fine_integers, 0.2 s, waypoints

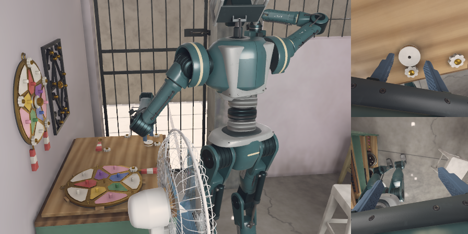R 285 -304 455, 0 0 -100, 0 -100 0, 110. L 375 285 61, 0 0 -100, 63 -77 0, 60. Base. Camera -1118 867 753, 84 -42 -34, -45 -89 -1
28474,-30386,45500,31414,-20,4,11000,37537,28473,6074,29592,10546,81,6028,0,0,0

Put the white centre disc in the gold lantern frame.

28463,-30383,45503,31415,-20,4,11000,37512,28520,5175,29586,10548,91,6028,9,-4,0
